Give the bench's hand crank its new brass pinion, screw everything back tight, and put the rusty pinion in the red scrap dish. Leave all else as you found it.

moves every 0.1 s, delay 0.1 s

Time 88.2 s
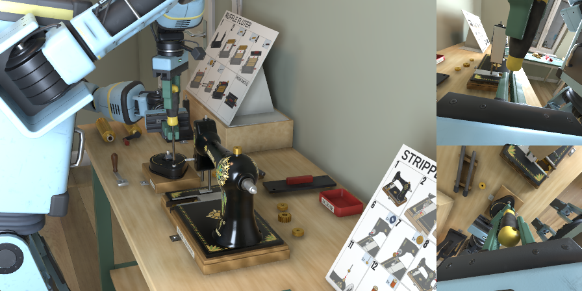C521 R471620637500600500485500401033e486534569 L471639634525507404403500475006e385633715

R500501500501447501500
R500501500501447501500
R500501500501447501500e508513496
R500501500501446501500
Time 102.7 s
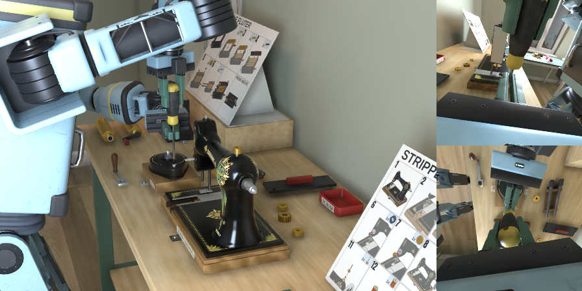C521 R471619637502600500564499577032e495552566 L471639635525507404403500475006e385633715

R498501500500445502500
R499501500500446502500
R499501500500446502500
R499501500499447502500e502507500
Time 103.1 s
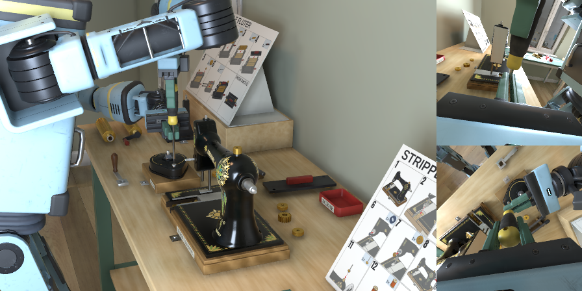C521 R471619637501600500486500599032e496557565 L471639635525507404403500475006e385633715

R499501500499446501500
R499501500499446501500
R499501499500446501500
R499501499500446501500
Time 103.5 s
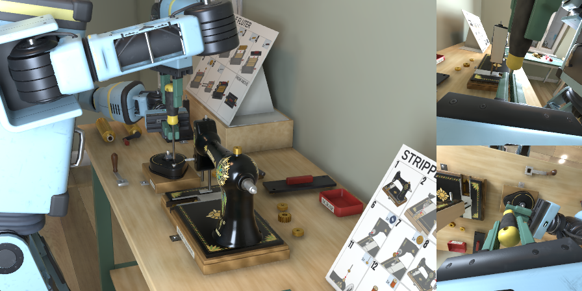C521 R471619637501600500418500557032e497560565 L471639635525507403403500475006e385633715

R499501499500446501500
R500501500499450501511e500504501
R500501500499469500500
R500501500500489500500
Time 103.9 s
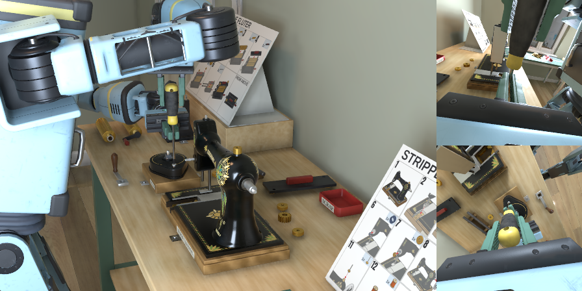C521 R471620637501600500400501493043e497562565 L471639635525507403403500475006e385633715

hold
R500500500500504500500
R500500500500522500500
R500500500500541500500
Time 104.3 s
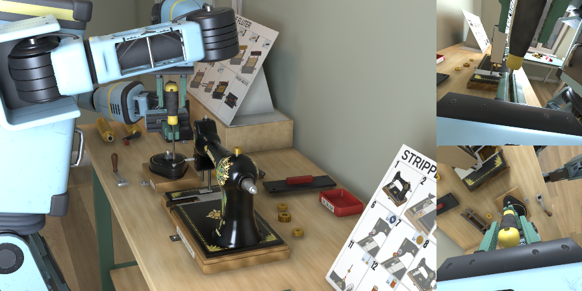C521 R471620637500600500400500506043e497562565 L471639635525507403403500475006e385633715

R500499500500549500500
R500499500500550500500
R500500500499551500500e498491501
R500501500499551500500
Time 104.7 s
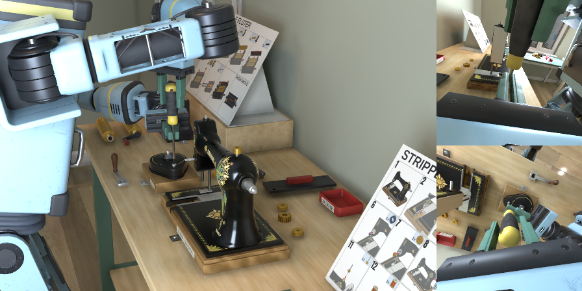C521 R471620637500600500432500573043e497559565 L471639635525507403403500475006e385633715

R500500500500551500500
R500500500500550500500
R500500500500550500500
R500500500500551500500e498490501
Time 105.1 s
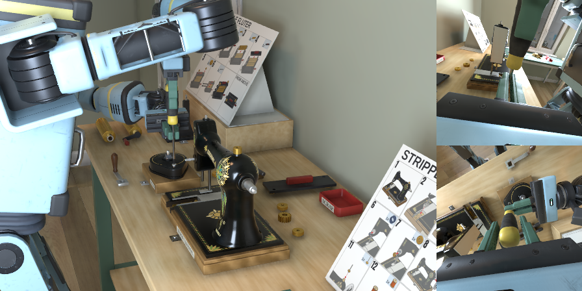C521 R471620637500600500503500600043e496557565 L471639635525507403403500475006e385633715

R500500500500550500500
R500500500500550499500
R500499500499551499500
R500499500500551500500
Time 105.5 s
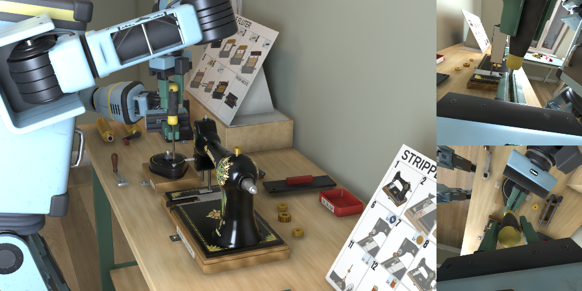C521 R471620637500600499572500569043e495552566 L471639635525507403403500475006e385633715

R500500500500551500500e496489501
R500500499500551500500
R500500500500550500500
R500501500500551500500
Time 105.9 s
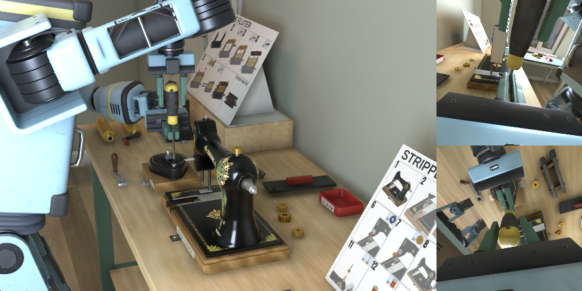C521 R471620637500600500600500499043e494548566 L471639635525507403403500475006e385633715

R500500500500551499500
R499499500500550500500e494486502
R500500500499550500500
R500500500499550500500
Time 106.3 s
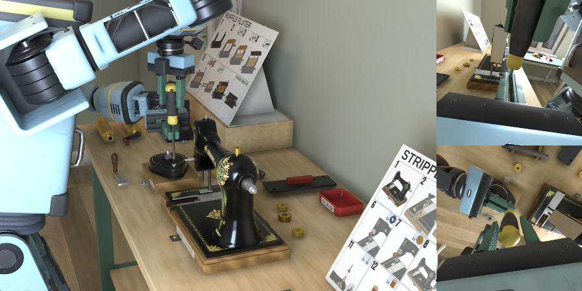C521 R471620637500600500570500429043e491543567 L471639635525507403403500475006e385633715

R500500500500551500500
R500499500500551500500
R500500500500550500500
R500500500499550499500e489483504
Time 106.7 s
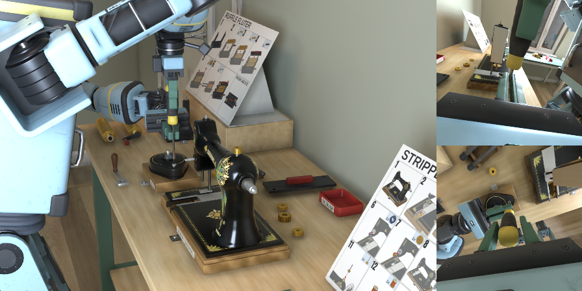C521 R471619637500600501500501400043e488537567 L471639635525507403403500475006e385633715

R500500500499551500500
R500499500500547500500
R500501499500529500500
hold
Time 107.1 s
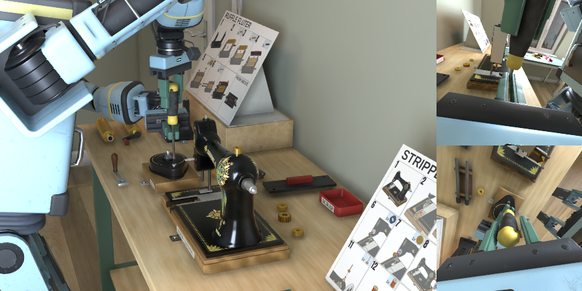C521 R471619637500600500440500420043e484531569 L471639635525507403403500475006e385633715

R500500500500501500500
R500500500500500500460
R500500500500500500460
R500500500500500500460
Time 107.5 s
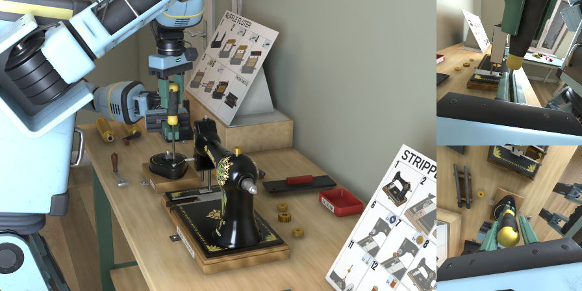C521 R471619637500600501439500420034e484531569 L471639634525507403403500475006e385633715

hold
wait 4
R500501500500478500500
R500501500500457500500
R500501500500450501500
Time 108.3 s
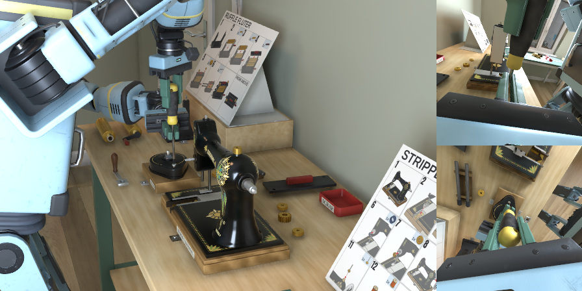C521 R470619637500600500459500409033e486534569 L471639634525507404403500475006e385633715

R500501500500449501500
R500501500501448501500
R500501500501449501500
R500501500501449501500e506510497
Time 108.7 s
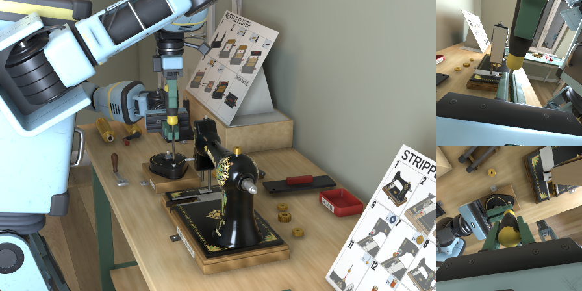C521 R471619637500600500534500406033e490541567 L471639634525507403403500475006e385633715

R499501500501449501500
R499501500501449501500
R499501501501449501500
R499501501501449501500
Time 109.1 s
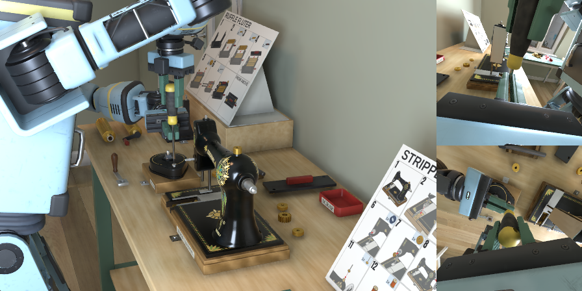C521 R471619637501600499590499457033e492546567 L471639634525507403403500475006e385633715

R499501501501449501500
R499501501501449502500
R499501500501449502500
R499501500501449502500e504509498
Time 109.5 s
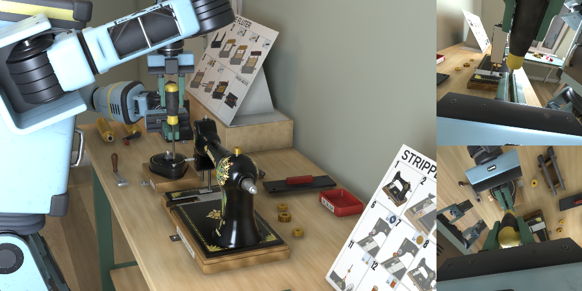C521 R471619637501600499594499533033e494551566 L471639634526507404403500474006e385633715

R499501500500449502500
R499501501500449502500
R499501500500449502500
R499501500500449502500
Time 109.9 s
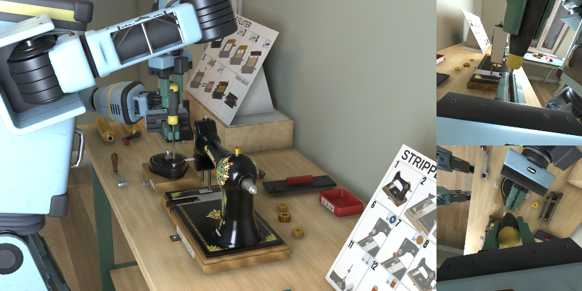C521 R471619637502600499544500590033e496554566 L471639635525507403403500475006e385633715

R499501500500449502500e502508499
R499501500500449502500
R499501500500450502500
R499501500500449501500
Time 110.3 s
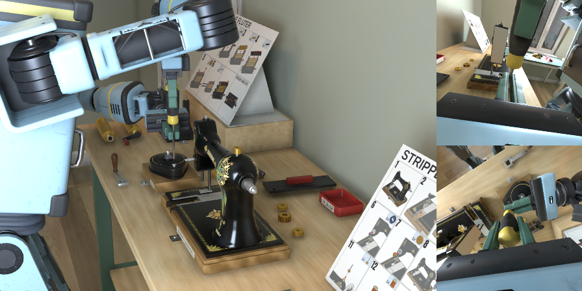C521 R471619637501600500469500595033e497558565 L471639635526507404403500474006e385633715

R499501500499449501500
R499501500499449501500e500505501
R499501500500449501500
R499501500500449501500
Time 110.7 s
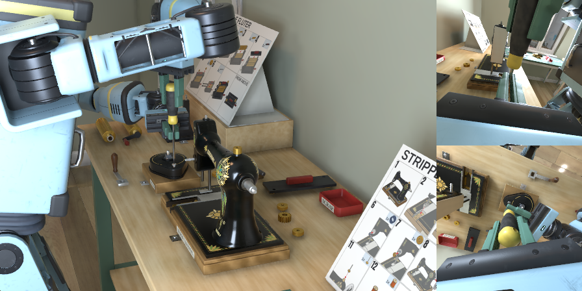C521 R471619637501600501411501546033e497560565 L471639635525507404403500475006e385633715

R499501500500453501510
R500501500500471501500
R500500500500490500500
hold
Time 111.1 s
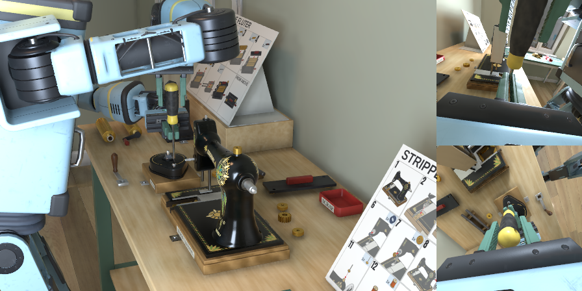C521 R471620637500600501400500493043e497563565 L471639635525507403403500475006e385633715

R500500500500504500500
R500500500499522500500
R500500500499542500500
R500500500500550500500e499492500
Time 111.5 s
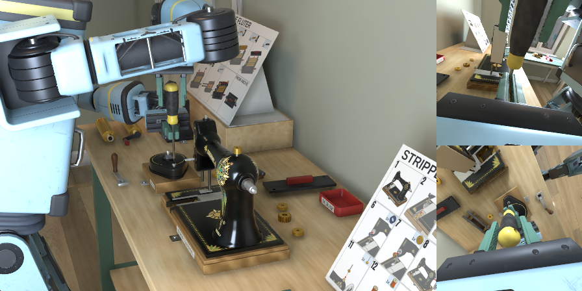C521 R471619637500600500401500516043e497562565 L471639635525507403403500475006e385633715

R500500500500551500500
R500500500500552500500
R500500500500552500500
R500500500500553500500e498491500
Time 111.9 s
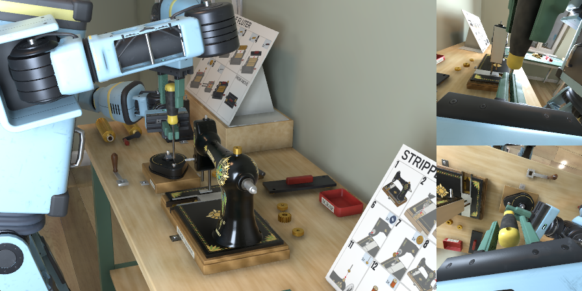C521 R471620637500600500442500581043e497559565 L471639635525507403403500475006e385633715

R500500500500553500500
R500499500500552500500
R500500499499552500500
R500500500499552500500
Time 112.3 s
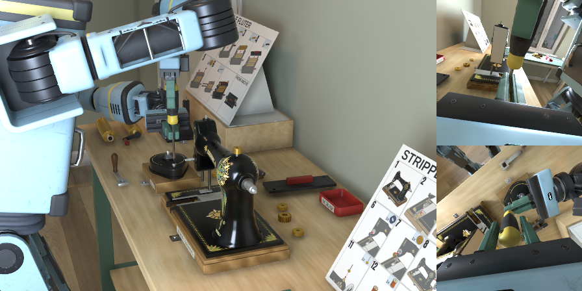C521 R471619637500600500518500598043e496555565 L471639635525507403403500475006e385633715

R500500500500552499500e497489501
R500500500500551499500
R500500500500552500500
R500500500500552500500
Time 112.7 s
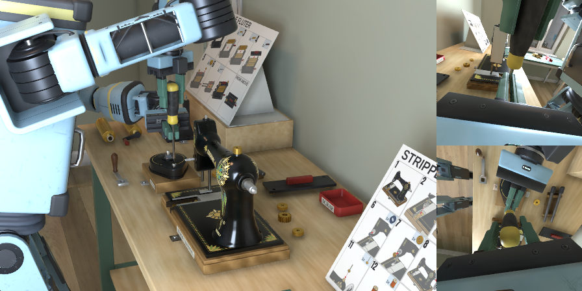C521 R470619637500600500583500556043e495551566 L471639635525507403403500475006e385633715

R501500500500552500500e496488501
R500499500500552500500
R500499500500553500500
R500500500499552500500
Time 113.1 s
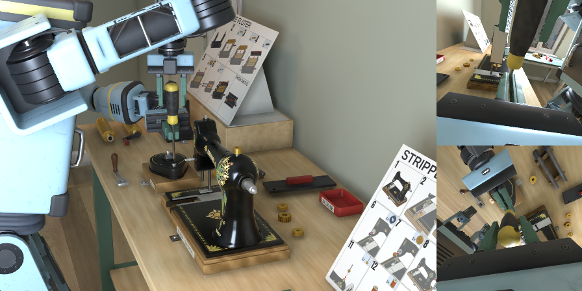C521 R471619637500600500598500480043e493546566 L471639635525507403403500475006e385633715

R500500500499552500500
R500500500500551499500
R500500500500552499500e492485503
R500500500499552500500
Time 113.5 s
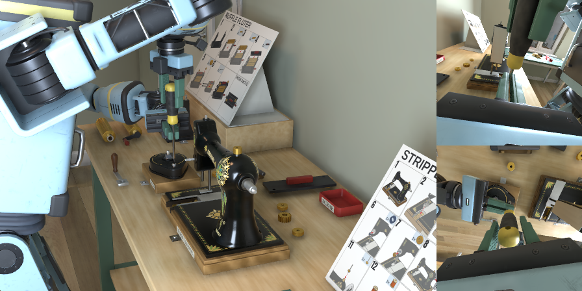C521 R471619637500600500554500416043e490541567 L471639635525507403403500475006e385633715

R500500500500552500500
R500501500500552500500
R500499500499552500500
R500499500499552500500e487481505
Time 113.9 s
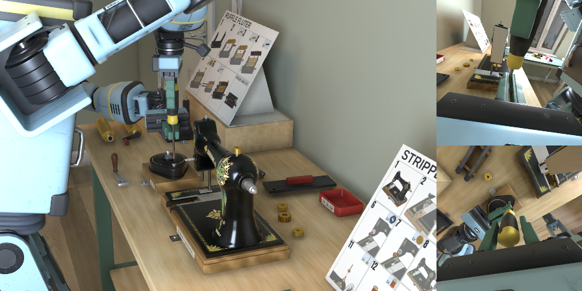C521 R471619637500600500477500403043e487535568 L471639635525507403403500475006e385633715

R500500500500548499500
R500500500500530499500
R500500499500510500500
hold
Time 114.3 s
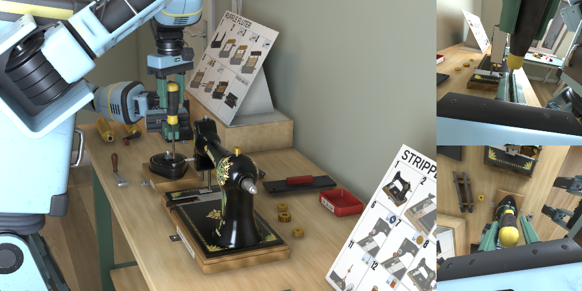C521 R471619637500600500429501430043e483530570 L471639635525507403403500475006e385633715

R500500500500500500460
R500500500500500500460
R500500500500499500462
hold
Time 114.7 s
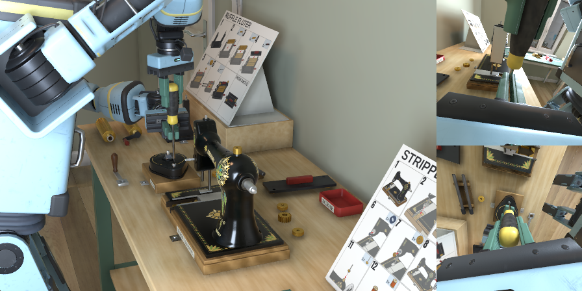C521 R471619637500600500428501430029e483530570 L471639634525507403403500475006e385633715

hold
hold
R500501500500478501500
R500501500500456501500
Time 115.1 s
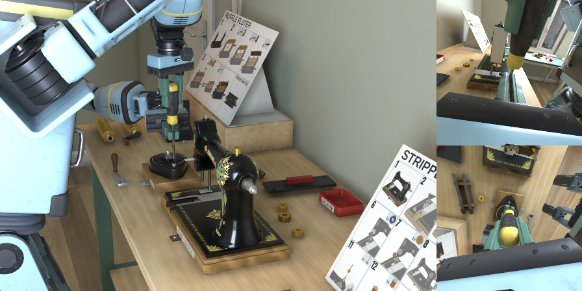C521 R471619637500600500439500421029e484531569 L471639634525507404403500475006e385633715

R500501500500449501500
R500501500500449501500
R499501500501448501500
R499501500501448501500
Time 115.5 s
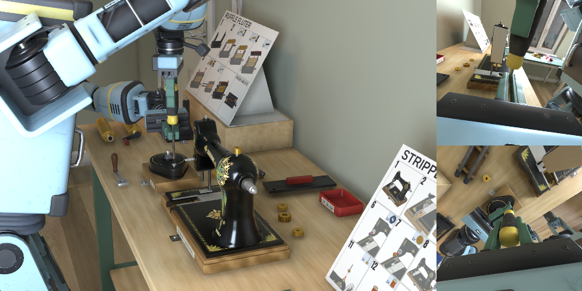C521 R471619637500600500511500401029e489538568 L471639634525507404403500475006e385633715

R499501500501447501500
R500501500501447501500
R500501500501448501500
R499501501500449501500e505512498
